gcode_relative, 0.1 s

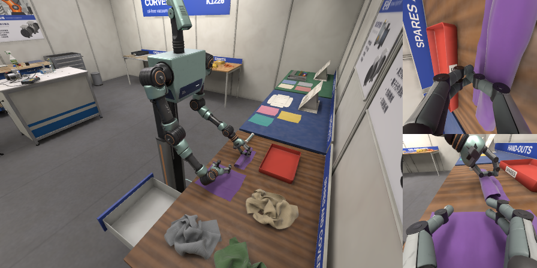R 364 15 850, 0 95 -31, 100 0 0, 60, tips 0 -39 146, 12 37 146, -12 37 146. L 465 220 843, 77 0 -64, -64 0 -77, 0, tips 0 2 144, 12 -1 147, -12 -3 146. Base. Camera 744 -845 1716, -46 70 -55, 84 54 -2

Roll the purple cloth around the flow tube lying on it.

T1 G91 G1 X0.0 Y0.0 Z0.0 A0.0 B0.0 C0.0 S60.2
T2 G91 G1 X4.2 Y-0.2 Z-0.1 A0.0 B0.0 C0.0 S0.4
